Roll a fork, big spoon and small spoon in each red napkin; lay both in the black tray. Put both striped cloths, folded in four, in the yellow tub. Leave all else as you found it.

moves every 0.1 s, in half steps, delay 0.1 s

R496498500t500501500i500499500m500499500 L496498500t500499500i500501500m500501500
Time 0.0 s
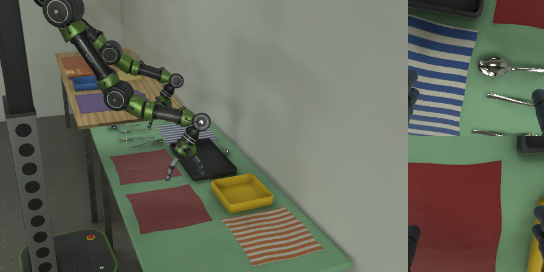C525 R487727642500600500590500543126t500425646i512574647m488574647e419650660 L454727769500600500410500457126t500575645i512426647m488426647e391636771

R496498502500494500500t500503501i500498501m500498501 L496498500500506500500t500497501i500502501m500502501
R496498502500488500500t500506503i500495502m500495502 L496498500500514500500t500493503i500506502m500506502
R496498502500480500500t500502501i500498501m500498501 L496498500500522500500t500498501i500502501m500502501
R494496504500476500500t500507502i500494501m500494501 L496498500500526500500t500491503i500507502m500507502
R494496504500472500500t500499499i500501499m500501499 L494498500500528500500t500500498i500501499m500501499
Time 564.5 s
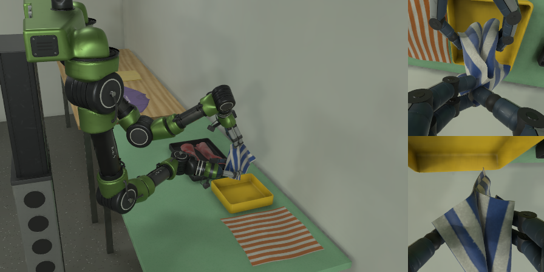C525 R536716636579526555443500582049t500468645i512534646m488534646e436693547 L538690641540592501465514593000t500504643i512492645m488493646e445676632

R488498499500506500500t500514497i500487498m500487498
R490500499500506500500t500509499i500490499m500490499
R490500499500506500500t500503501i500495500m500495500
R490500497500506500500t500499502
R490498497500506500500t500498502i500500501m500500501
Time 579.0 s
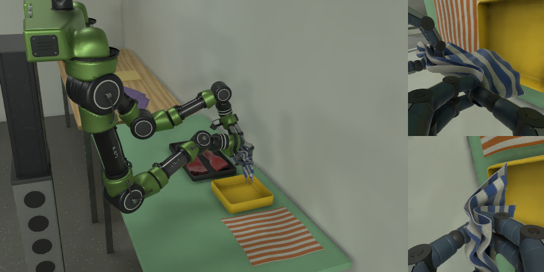C525 R549700628562571535429569485000t500494642i512509645m488508645e441692547 L543699653542571444486566574000t500504643i512492645m488493646e443676651

L500500500498500500500
hold
hold
R498498498500498500500
hold
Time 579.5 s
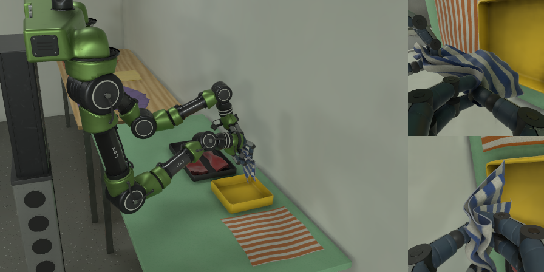C525 R550699628556573539429567478000t500494642i512509645m488508645e442692547 L543699654542571443486567573000t500504643i512492645m488493646e443676651

hold
hold
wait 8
R502496500495502508500 L498498500
R504492502491502515500 L498496502
R508490501486504525500 L500494504
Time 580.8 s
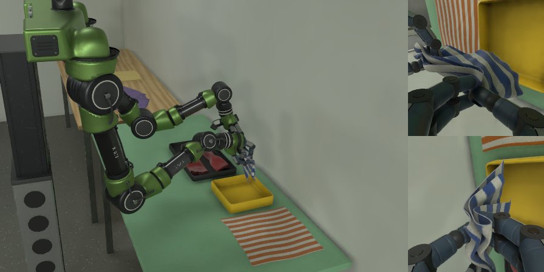C525 R550699628556573539428566478000t500494642i512509645m488508645e443692547 L543699654542571443486567573000t500504643i512492645m488493646e443676651

R510490501483504532500 L502492504
R512488501479504538500 L504492504500502500500
R514488503478504542500 L504490504
R514488503478504542500 L502490504i500509496
R512486501479504540500 L502490504
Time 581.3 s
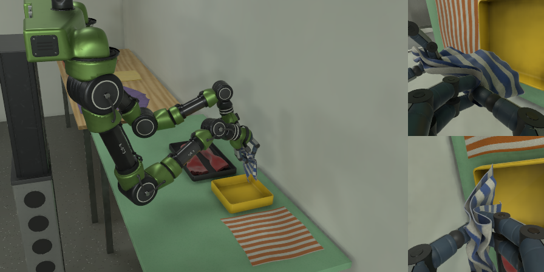C525 R552698628540587529416547474000t500494642i512509645m488508645e453688555 L544698654542571443487567573000t500504643i512492645m488493646e444675652

R510488501481502536500t500509496 L502492504
R508488499484502529500 L502492504
R506492499490502519500
R502494498
R500496496496500504500
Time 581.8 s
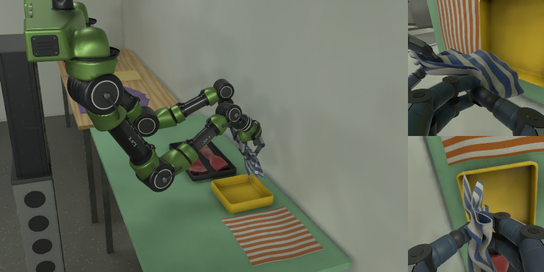C525 R554697628518597517407523471000t500494642i512509645m488509645e465681564 L545697655542571443487567573000t500504643i512491645m488493646e445674653

Rt500509496
hold
Rm500491496
hold
hold
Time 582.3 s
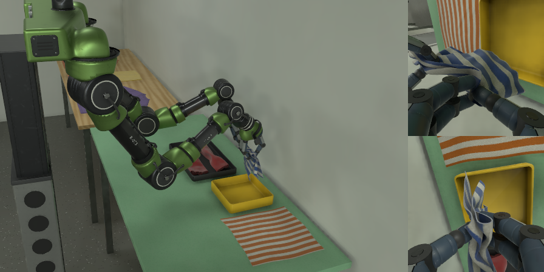C525 R554696628516597516407520471000t500494642i512509645m488509645e466680565 L545697655542571443487567573000t500504643i512491645m488493646e445674653

hold
R498498498
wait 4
Rt500508497i500492497m500493497
Rt500499500i500500499m500500499
Rt500487502i500509501m500510501
Rt500483503i500513501m500513501
Rt500484502i500512501m500513501
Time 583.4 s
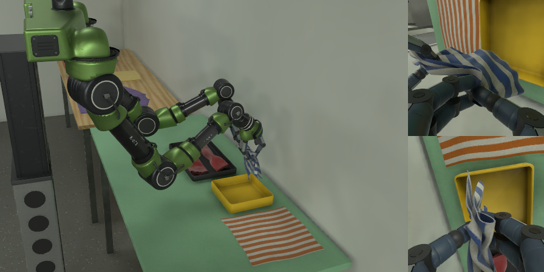C525 R554697628516597516407520471004t500490643i512512645m488511645e466680565 L545697655542571443487567573000t500504643i512492645m488493646e445674653

Rt500492501i500506501m500507501
Rt500498500i500502500m500502500
hold
hold
hold
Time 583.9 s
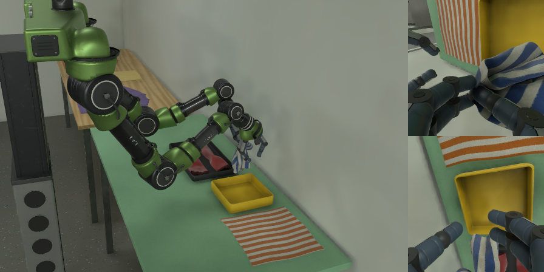C525 R554696628516597516407520471029t500476645i512522647m488523646e466680565 L545697656541571443487567573000t500504643i512492645m488493646e445674653

hold
R497486494504502500500t500496500i500504500m500504500 L494492501504502502500
R497474490506502501500i500505500m500505500 L488486501508504501500
R497468486508502501500t500495500i500505500m500505500 L486480503512506501500
R497472484508502501500t500496500i500504500m500504500 L482480502514508501500
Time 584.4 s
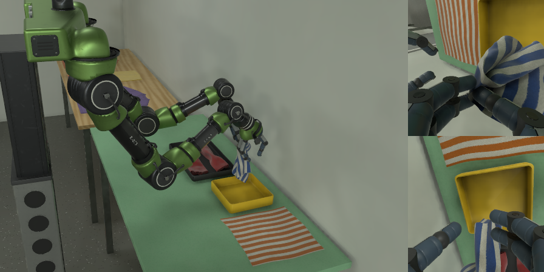C525 R554695628517597517406521472034t500474645i512525646m488525646e466680564 L545696656541572444487566574000t500504643i512492645m488493646e446674653

R496480482508502501500t500497500i500503500m500503500 L482480502516510503500
R496488478510502503500t500497500i500504500m500504500 L480482502516512503500
R496492476510502503500 L478482502518514500500
R496496472512502503500t500497500i500503500m500503500 L476482502518518500500
R493494468512500503500 L474482502520520500500
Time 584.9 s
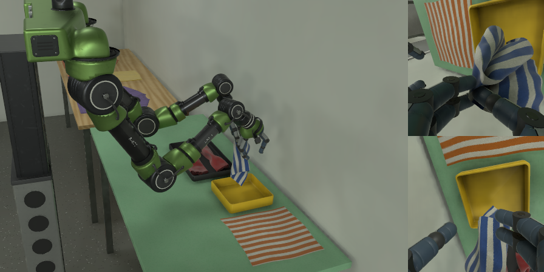C525 R554691624515596523406521474045t500469645i512531647m488531646e466681562 L541693657536578449492557582000t500504643i512492645m488493646e446674651

R493496464514500505500t500497500i500503500m500503500 L472482500522524498500
R493496462514500505500m500502500 L470482501524526498500
R491496461516500505500t500497500i500503500m500502500 L466482499526530496500
R488496459518500504500t500498500 L464482499526534496500
R486498459520500504500t500498500i500502500m500502500 L460482497528538494500
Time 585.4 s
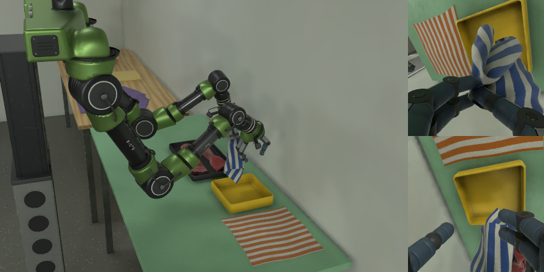C525 R553691618513594532405521477051t500465645i512534647m488534646e464684556 L536690657530585456506544589000t500504643i512492645m488493646e444676649

R483498463523500506500 L457482496527540492500
R477500468525500506500t500498500m500502500 L453482494527540492500
R472504474527498506500t500499500i500501500 L449482494529540489500
R466510479527498508500t500499500i500502500m500502500 L445482493529542489500
R462520481529498510500t500499500 L443482493529542487500
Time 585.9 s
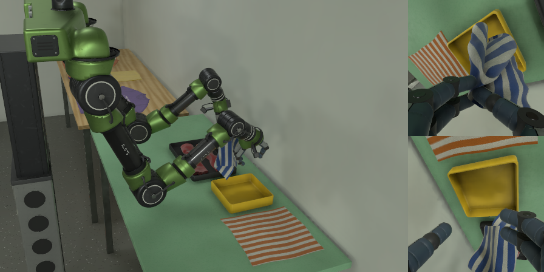C525 R549691612510588546404521480056t500463645i512536646m488536646e459687549 L528687657524591465532526591000t500504643i512492645m488493646e438680647

R460528481531498511500 L441482491527542486500
R460536481533498513500 L441484489527542484500
R458540484533496513500 L439484487525540484500
R459542486533496513500 L440486485523540482500
R459542488531496513500 L444486485519538482500
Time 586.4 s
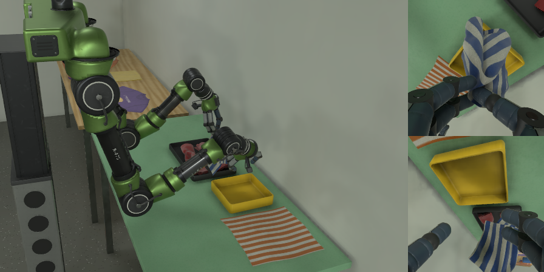C525 R542696609503577563403518482058t500462645i512537646m488537646e449691542 L517684656525594476559505581000t500504643i512492645m488493646e427686644

R461540491531496511500 L448490484517538484500
R463536493529496512500 L452490484515536485500
R464532499529496510500 L456492482513534487500
R462528503527496510500 L458494482511532487500
R461524509527496510500 L462494483509530487500
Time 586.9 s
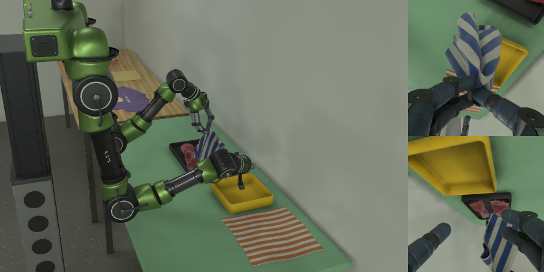C525 R534704607495563578403514483058t500462645i512537646m488537646e439693537 L507681653530593480577489563000t500504643i512492645m488493646e415690642

R461522515525498510500 L465496485507528487500
R463522517523498508500 L469496487505526490500
R466518521521498508500 L471496486505524490500
R468518521519498506500 L473496488503522492500
R470516521517498507500 L475496488503520492500
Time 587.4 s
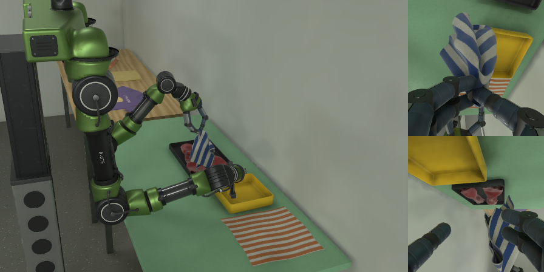C525 R527708610490548587402511483058t500462645i512537646m488537646e433694535 L501681650533592479586479546000t500504643i512492645m488493646e405693641

R471514519517498507500 L477498490501518494500
R473514516514498505500 L479498492501516494500
R481508510 L483498493502512496500
R488504505506500501500
hold
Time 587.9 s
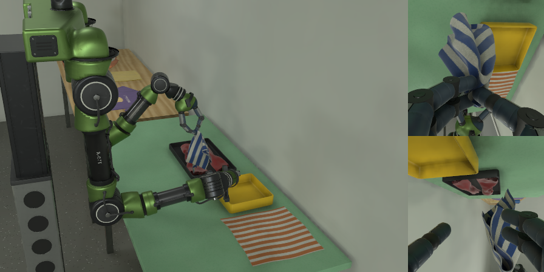C525 R522711614487538591402509483058t500462645i512537646m488537646e429694534 L497680648535591476590475535000t500504643i512492645m488493646e400693640

hold
hold
hold
hold
hold
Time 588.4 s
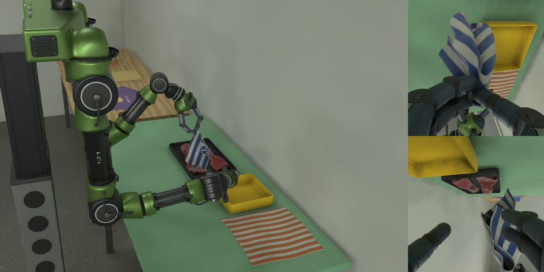C525 R521711615487537592402509483058t500462645i512537646m488537646e429694534 L496680648535591476590474534000t500504643i512492645m488493646e400693640

hold
hold
hold
hold
hold
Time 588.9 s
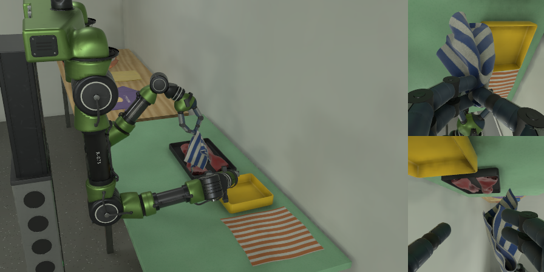C525 R521711615487537592402509483058t500462645i512537646m488537646e429694534 L496680648535591476590474534000t500504643i512492645m488493646e400693640

hold
hold
hold
hold
hold
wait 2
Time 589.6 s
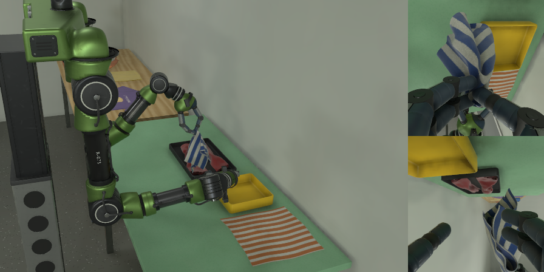C525 R521711615487537592402509483058t500462645i512537646m488537646e429694534 L496680648535591476590474534000t500504643i512492645m488493646e400693640

hold
hold
hold
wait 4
R487502509502498502500t500502500i500498500m500499500
R476506520504498504500
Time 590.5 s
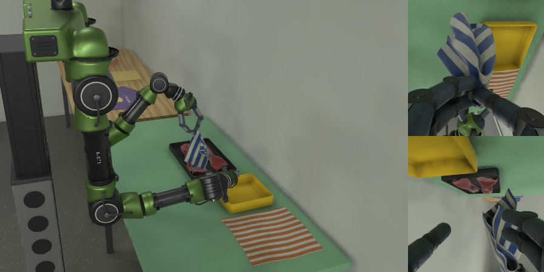C525 R521711615487537592402509483058t500462645i512537646m488537646e429694534 L496680648535591476590474534000t500504643i512492645m488493646e400693640

R465508533505496506500t500508499i500494499m500494499
R457510542506496505500t500507500i500493500m500493500
R454510550506496505500t500501500i500499500m500499500
R453512556508496505500t500505500i500496500m500496500
R457512560508498505500t500503500i500497500m500497500
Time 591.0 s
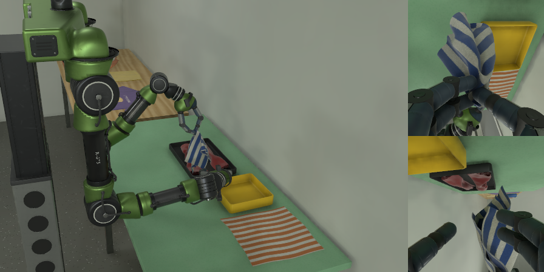C525 R515713622484533593402506481046t500468645i512532646m488532646e427694533 L496680648535591476590474534000t500504643i512492645m488493646e400693640

R461512558508500503500t500504500i500496500m500492500
R466510553508500501500t500504500i500496500m500496500
R474508544506500501500t500504500i500496500m500496500
R483504530t500504500i500496500m500496500
Rt500500501i500499500m500500501
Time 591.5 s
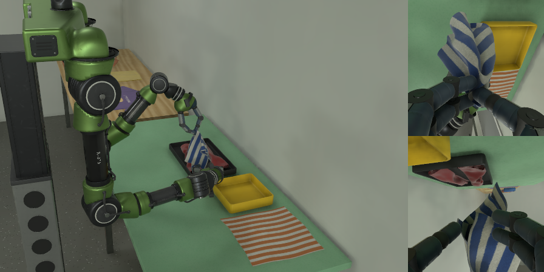C525 R508715633483528594402505480033t500475645i512526646m488525646e426694533 L496680648535591476590474534000t500504643i512492645m488493646e400693640

Rt500504499i500497500m500497500
Rt500501500m500498500
Rt500505499i500497500m500496499
Rt500499500i500499500m500499500
R496500502t500499501
R495500508t500498501
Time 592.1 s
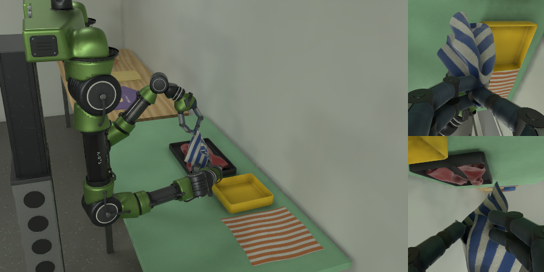C525 R507715634482528594402505480026t500479645i512522646m488522646e426694533 L496680648535591476590474534000t500504643i512492645m488493646e400693640

R493500517m500501500
R492500523
R490502525t500502499m500499500
R490502525t500507498i500496499m500495499
R492502521t500505500i500496500m500496500
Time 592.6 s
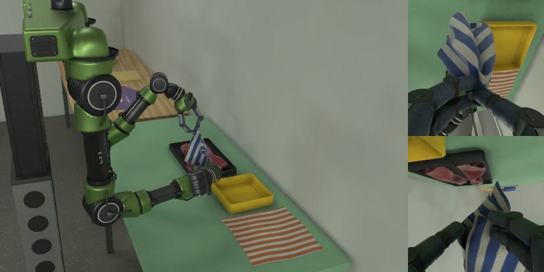C525 R507715637482528594402505480028t500477645i512522646m488522646e427694534 L496680648535591476590474534000t500504643i512492645m488493646e400693640

R491502517m500496501
Rt500501501i500497501m500497501
R494500505t500501500i500500501m500499500
Rt500508498i500495499m500495498
Rt500502499i500499499m500498499
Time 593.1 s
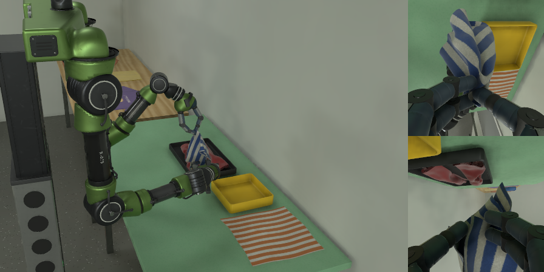C525 R506716641483528594402505480018t500482645i512518647m488517647e428694534 L496680648535591476590474534000t500504643i512492645m488493646e400693640

Rt500504499i500496499m500495499
Rt500502501i500497501m500497501
hold
Rt500502501i500497501m500497501
Rt500504500i500495500m500495500
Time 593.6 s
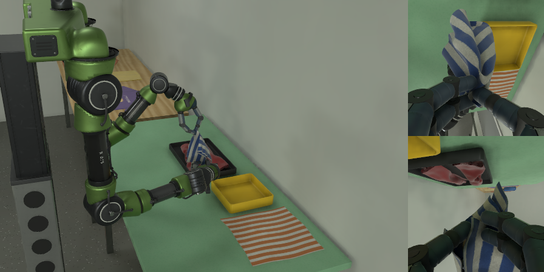C525 R505716641483528594402505480008t500488645i512514647m488512646e428694534 L496680648535591476590474534000t500504643i512492645m488493646e400693640

Rt500504500i500494500m500495500
Rt500504500i500494500m500495500
Rt500504500i500494500m500495500
Rt500504501i500494500m500495500
Rt500505500i500494500m500494500
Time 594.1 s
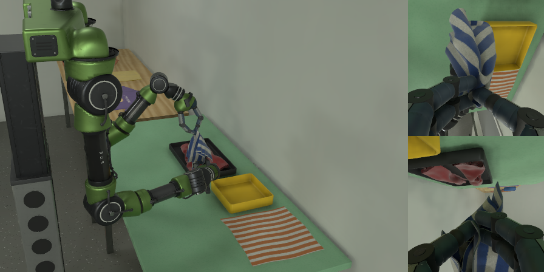C525 R505716641482528594402505480000t500493645i512507647m488506647e428694534 L496680648535591476590474534000t500504643i512492645m488493646e400693640

Ri500496499m500496499
Rt500510495i500491496m500491496
Rt500516492i500486494m500487494
Rt500519489i500483492m500484492
Rt500519490
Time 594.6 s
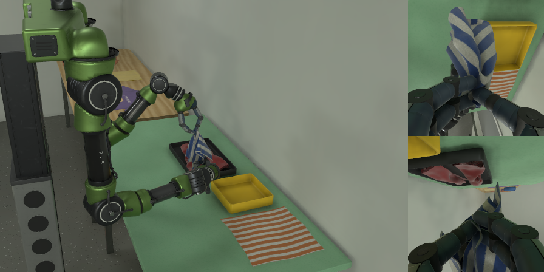C525 R505716641482528594402505480000t500494646i512505648m488504648e428694534 L496680648535591476590474534000t500504643i512492645m488493646e400693640

hold
hold
hold
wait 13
R501490484496500496500 L494502499
R503480468489500493500 L490504497
